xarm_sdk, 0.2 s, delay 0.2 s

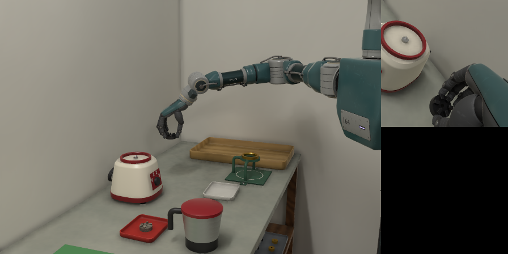R 532 -516 191, -1 0 -100, 98 -20 -1, 30, tips 14 25 124, 21 70 125, 4 69 125, -13 64 122, -28 66 110. Base. Camera 695 967 579, -15 -96 -23, -99 16 0
arm.set_servo_cartesian([531.9, -516.4, 190.9, -179.5, 0.0, 78.7])
arm.set_gripper_position(265)
arm.move_thumb(13.6, 24.6, 124.1)
arm.move_index(21.1, 70.0, 125.2)
arm.move_middle(3.9, 69.2, 125.1)
arm.move_ring(-13.0, 64.3, 121.7)
arm.move_little(-28.1, 66.2, 109.6)
base.move(0.0, 0.0, 0.0)

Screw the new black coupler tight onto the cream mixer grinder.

arm.set_servo_cartesian([531.7, -516.5, 190.9, -179.5, 0.0, 78.7])
arm.set_gripper_position(134)
arm.move_thumb(16.6, 45.6, 118.1)
arm.move_index(20.1, 56.8, 121.9)
arm.move_middle(4.5, 62.3, 122.9)
arm.move_ring(-13.0, 64.2, 121.7)
arm.move_little(-28.0, 66.1, 109.6)
base.move(36.4, 1.0, 6.6)
